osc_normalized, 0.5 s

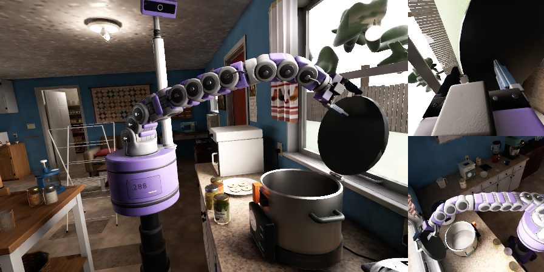R 491 766 525, 14 82 -56, -10 -55 -83, 81. Base. Camera 1071 47 568, -95 26 -16, 28 96 -7

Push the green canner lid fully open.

[-0.016, -0.092, 0.058, 0.012, 0.006, -0.001, -0.99, 0.000, 0.000, 0.000]
